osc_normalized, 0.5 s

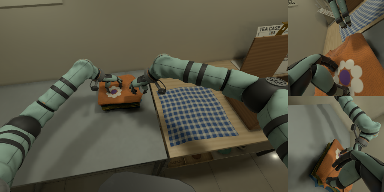R 507 93 133, 17 1 -99, -4 100 0, 28, tips 13 19 105, 18 60 105, 4 60 105. L 555 240 81, 1 0 -100, -67 74 -1, 53, tips 13 -6 105, 18 -72 105, 4 -72 105. Base. Head 8 46. Camera 120 13 597, 62 10 -78, 14 -99 -1

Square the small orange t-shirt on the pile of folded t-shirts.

[0.002, -0.001, -0.001, 0.000, 0.000, 0.000, 0.30, 0.000, 0.000, 0.000, 0.000, 0.000, 0.000, 0.000, 0.000, 0.000, -0.028, 0.083, 0.003, 0.000, 0.000, 0.000, -0.34, 0.000, 0.000, 0.000, 0.000, 0.000, 0.000, 0.000, 0.000, 0.000, 0.000, 0.000, 0.000, 0.000, 0.000]
